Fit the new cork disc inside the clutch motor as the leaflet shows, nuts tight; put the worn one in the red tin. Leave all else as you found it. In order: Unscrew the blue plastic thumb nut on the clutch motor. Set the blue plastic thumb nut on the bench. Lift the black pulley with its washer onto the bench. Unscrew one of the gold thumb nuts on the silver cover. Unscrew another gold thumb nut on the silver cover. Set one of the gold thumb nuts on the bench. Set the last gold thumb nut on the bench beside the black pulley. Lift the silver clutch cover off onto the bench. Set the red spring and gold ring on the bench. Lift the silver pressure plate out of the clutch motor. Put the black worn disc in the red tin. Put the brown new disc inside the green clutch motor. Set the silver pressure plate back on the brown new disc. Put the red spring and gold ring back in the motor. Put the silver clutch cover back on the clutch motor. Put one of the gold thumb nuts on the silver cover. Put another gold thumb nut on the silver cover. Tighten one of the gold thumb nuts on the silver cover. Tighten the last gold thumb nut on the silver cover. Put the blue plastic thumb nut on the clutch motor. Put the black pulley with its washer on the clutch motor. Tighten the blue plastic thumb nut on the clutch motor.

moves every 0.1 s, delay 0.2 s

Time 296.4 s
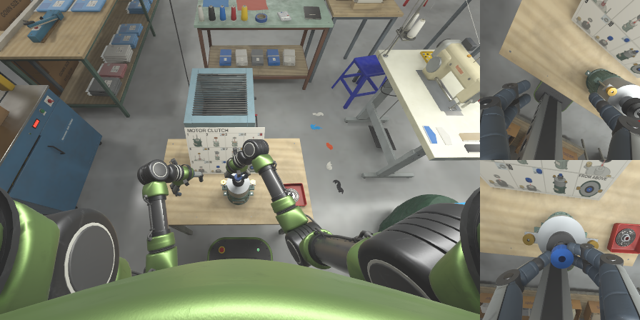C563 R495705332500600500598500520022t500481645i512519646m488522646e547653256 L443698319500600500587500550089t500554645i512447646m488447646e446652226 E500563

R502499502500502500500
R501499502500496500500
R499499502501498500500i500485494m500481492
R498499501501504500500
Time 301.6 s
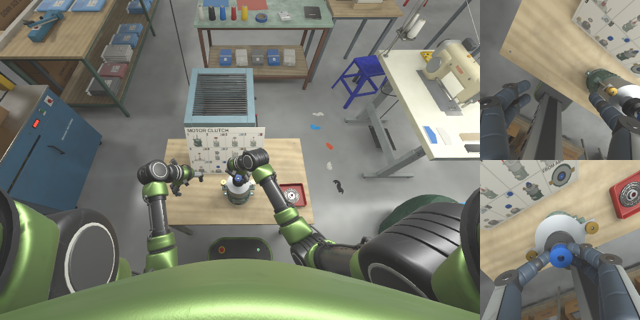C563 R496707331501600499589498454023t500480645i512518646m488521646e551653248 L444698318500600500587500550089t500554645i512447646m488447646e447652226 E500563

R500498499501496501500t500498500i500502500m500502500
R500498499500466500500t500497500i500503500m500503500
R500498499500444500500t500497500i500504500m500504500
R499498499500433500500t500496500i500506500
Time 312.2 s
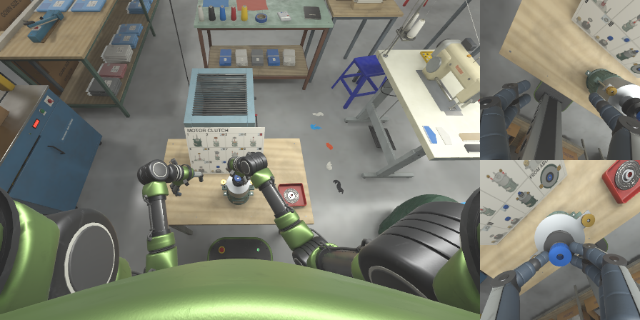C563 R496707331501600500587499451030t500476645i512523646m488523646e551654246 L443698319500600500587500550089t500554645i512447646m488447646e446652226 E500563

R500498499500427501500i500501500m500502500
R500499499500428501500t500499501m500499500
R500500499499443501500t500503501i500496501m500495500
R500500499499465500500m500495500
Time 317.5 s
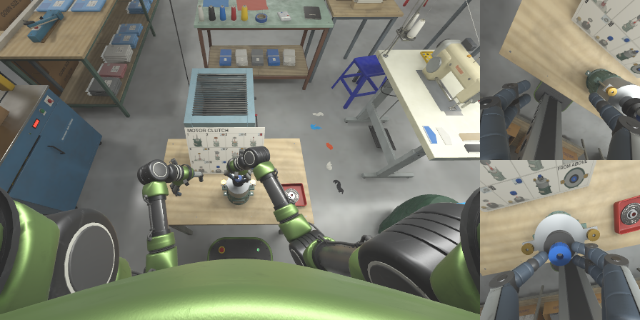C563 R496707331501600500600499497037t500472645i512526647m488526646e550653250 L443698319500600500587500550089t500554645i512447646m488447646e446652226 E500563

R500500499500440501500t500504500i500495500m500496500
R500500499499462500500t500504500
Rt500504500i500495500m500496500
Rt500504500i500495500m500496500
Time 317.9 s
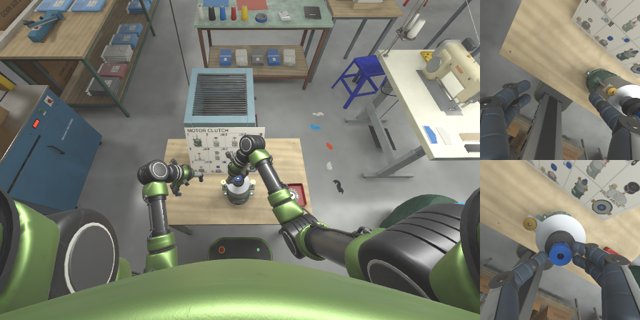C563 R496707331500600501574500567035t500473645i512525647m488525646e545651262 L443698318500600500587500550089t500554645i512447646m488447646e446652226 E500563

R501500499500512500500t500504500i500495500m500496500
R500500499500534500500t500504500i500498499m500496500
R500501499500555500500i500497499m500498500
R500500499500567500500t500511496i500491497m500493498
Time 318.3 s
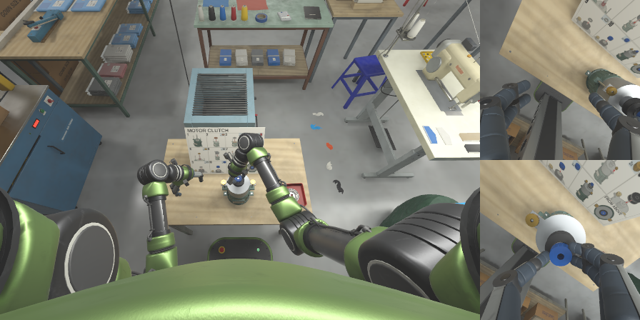C563 R496707331500600500573500569027t500477645i512521647m488522647e543651264 L443698318500600500587500550089t500554645i512447646m488447646e447652225 E500563

R500500499501572501500t500518493i500485495m500486495
R501500499501573501500t500520491i500483494m500484494
R501500499501572501500t500520492i500482494
R501499499501570501500
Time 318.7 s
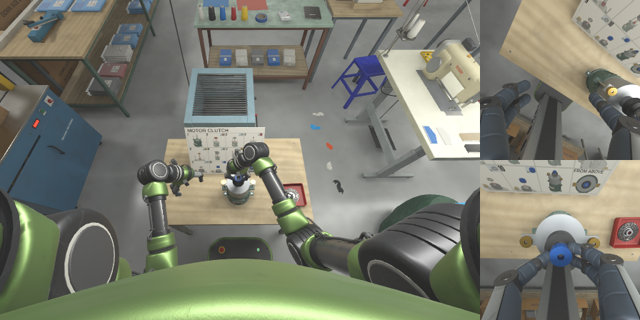C563 R496707331501600500600499502023t500479645i512520646m488520646e548653254 L443698318500600500587500550089t500554645i512447646m488447646e447652226 E500563

R500499500501560501500i500483494
R500499500502539501500
hold
Rt500518493i500485495m500487496
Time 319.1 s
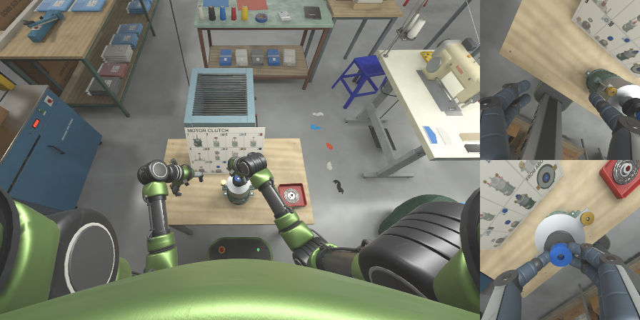C563 R496708331500600499574499433023t500480645i512519646m488520646e552654245 L443698319500600500587500550089t500554645i512447646m488447646e447652226 E500563

R500499499501502500500t500517493
Rt500513495i500488496m500490497
hold
hold
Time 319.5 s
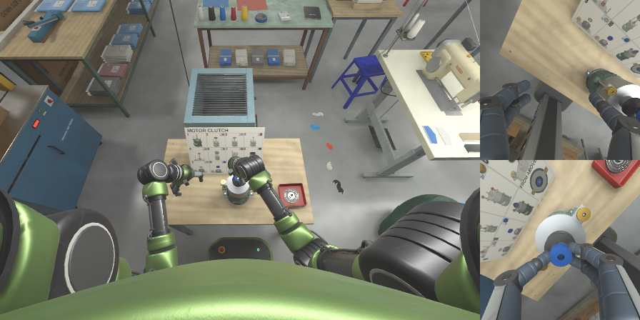C563 R496708331500600500567500426023t500479645i512519646m488520646e552654244 L443698319500600500587500550089t500554645i512447646m488447646e446652226 E500563

R500499499500499500500t500512496i500489497m500491497
R500499499500495500500t500505499i500496499m500496499
R500499499500477500500t500499500i500501500m500501500
R501498498500457500500t500498500i500502500m500502500
R501498498500440500500t500497500i500503500m500503500
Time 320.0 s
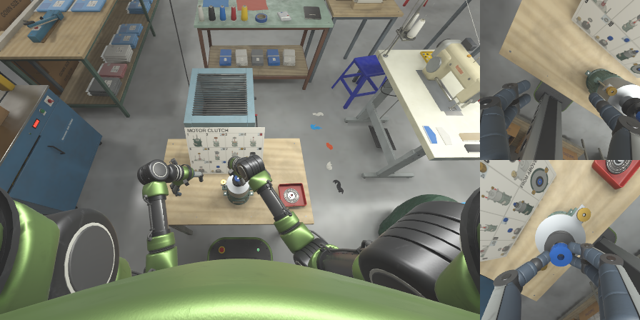C563 R496707331500600500569500428025t500479645i512520647m488520646e552654244 L443698319500600500587500550089t500554645i512447646m488447646e446652226 E500563

R500498499500431500500t500497500i500504500m500504500
R500498499500428501500t500498500m500504500
R499498499500427501500t500499499
R500499499499428501500t500499500i500503500
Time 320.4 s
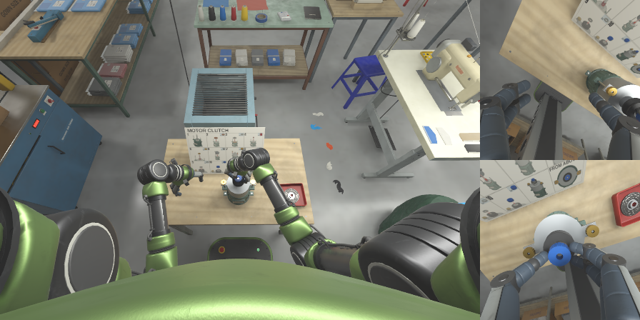C563 R496707331502600500599499485032t500474645i512524647m488524646e550653249 L443698319500600500587500550089t500554645i512447646m488447646e446652226 E500563

R500499499499430500500t500503501i500496500m500497501
R500500499499449500500t500503501i500495500m500496501
R500500499t500504500m500495500
Rt500505500i500495500m500494500
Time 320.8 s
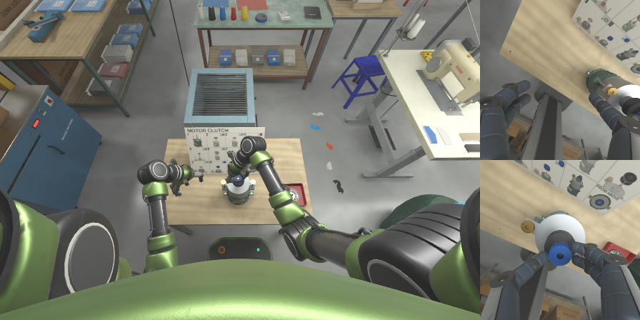C563 R496707331501600501579499561032t500475646i512524647m488524647e545652261 L443698319500600500587500550089t500554645i512447646m488447646e446652226 E500563

R501500499500501500500t500505500i500499500m500494500
R501500499500520500500t500503499i500497499m500498499
R500500499500542500500t500510496i500491497m500492497
R500500499500561500500t500518492i500484494m500486494
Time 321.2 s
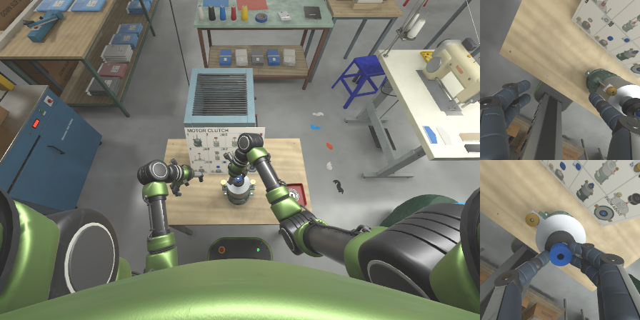C563 R496707331500600500570500572026t500478646i512522647m488520648e543651264 L443698318500600500587500550089t500554645i512447646m488447646e447652226 E500563

R500500499500569501500t500521491i500483494m500484494
R501500500501572501500i500483494
R501499500501572501500i500482494
R501499500501571500500
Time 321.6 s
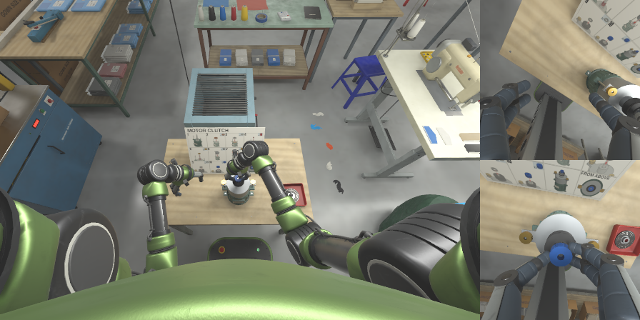C563 R496708331501600499599499514023t500479645i512520646m488519646e547653256 L443698318500600500587500550089t500554645i512447646m488447646e447652226 E500563

R501499500501568501500t500518493i500484495m500486495
R500499500502552501500t500509497i500493498m500494498
R500499500502529501500t500499500i500501500m500501500
R500499499501496500500t500498500i500502500m500502500
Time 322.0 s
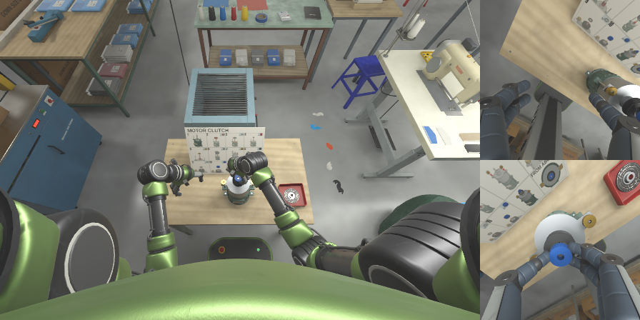C563 R496708331501600499579499439023t500479645i512520646m488519646e551654246 L444698319500600500587500550089t500554645i512447646m488447646e447652226 E500563

R501498499500466500500t500497500i500503500m500503500
R501498499500444500500t500497500i500503500m500503500
R500498499500433500500t500496500i500504500m500506500
R499498499500429501500t500496500
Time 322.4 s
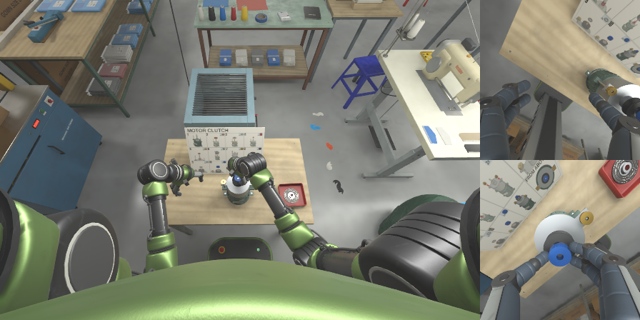C563 R496707331501600499582499443030t500476645i512523647m488522646e552654245 L443698319500600500587500550089t500554645i512447646m488447646e446652226 E500563

R499498499500427501500t500496500i500502500
R500498499500427501500t500499500
R500499498500428501500i500499500m500499500
R500500499499443501500t500504500i500495500m500495500
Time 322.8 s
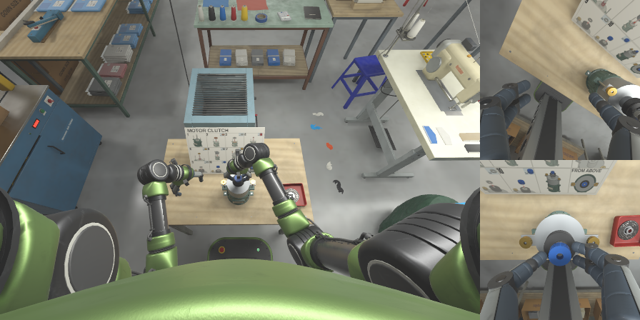C563 R496707331501600500598499520038t500471645i512526647m488527646e548653254 L443698319500600500587500550089t500554645i512447646m488447646e446652226 E500563

R500500499499465500500
R500500499t500504500i500495500m500495500
Rt500504500i500495500m500495500
R501500499500514500500t500504500i500498500m500496500
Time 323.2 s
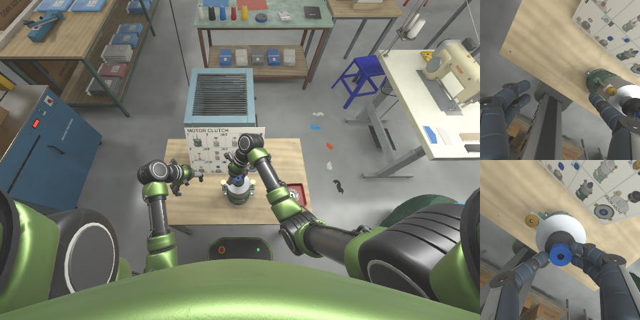C563 R496707330500600500569500572031t500474645i512523647m488523646e544651264 L443698318500600500587500550089t500554645i512447646m488447646e447652225 E500563

R501500499500537500500t500504500i500500499m500501500
R500500499500557500500t500501500i500498499m500499500
R500500499500568500500t500508498i500491498m500493498
R500500500501571501500t500516494i500485496m500486496
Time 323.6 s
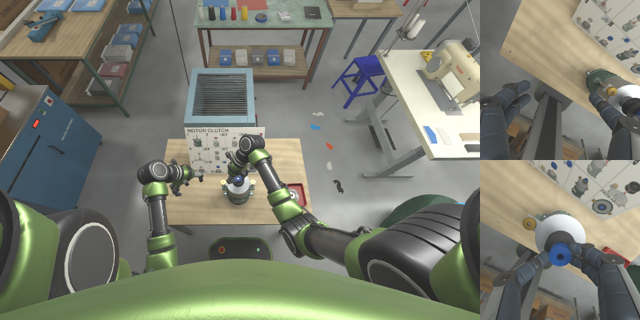C563 R496707331501600500583499556027t500477645i512522647m488521647e544651262 L443698318500600500587500550089t500554645i512447646m488447646e446652225 E500563

R500500500501572501500t500520491i500482494m500484494
R500499500501571501500
R500499500501569501500t500520492i500482494m500485495
R500499500502558501500m500486495
